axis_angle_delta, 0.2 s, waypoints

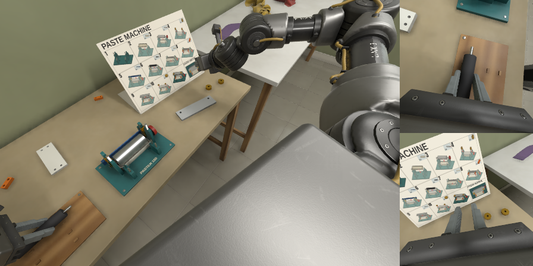R 614 -420 989, 82 -7 -57, -8 -100 0, 24. L 428 267 832, 14 -48 -87, -96 -28 0, 29. Base. Camera 109 -43 1394, 47 -35 -81, -59 -80 0

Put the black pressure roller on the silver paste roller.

right position: 0.0 0.0 0.0; rotation: -0.04 -0.38 0.92 0.1
left position: 0.7 -2.1 7.4; rotation: -0.44 0.82 -0.36 0.6; gripper: 0.0
base: 0.0 0.0 0.0
